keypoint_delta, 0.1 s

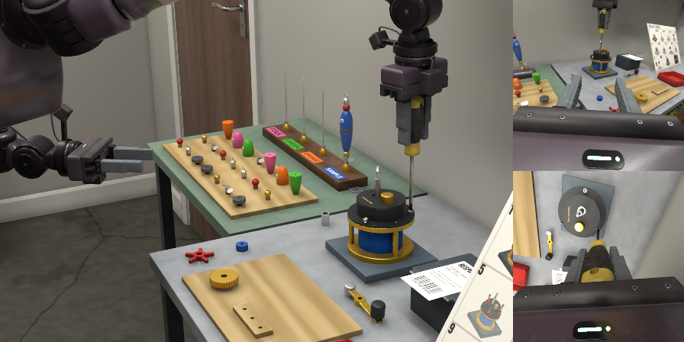R 240 463 1330, 1 100 -1, 78 0 62, 33. L -227 533 1443, 98 -1 -20, -20 0 -98, 49. Base. Camera 693, -1 36 93, 100 4 0

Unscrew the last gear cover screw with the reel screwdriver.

R501498499524501521473501479 L501500500500501500500501500 B500500500
